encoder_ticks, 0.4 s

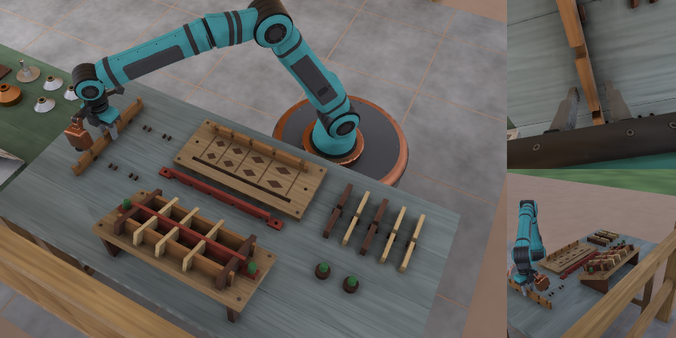R joints 26 26 76 0 78 -43, 823 -374 34, 0 0 -100, -29 96 0, 36. Camera 1168 652 1175, -41 -42 -81, -71 70 0
2345,2343,2917,2047,2931,1560,36

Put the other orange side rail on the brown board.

2345,2344,2916,2047,2931,1559,0
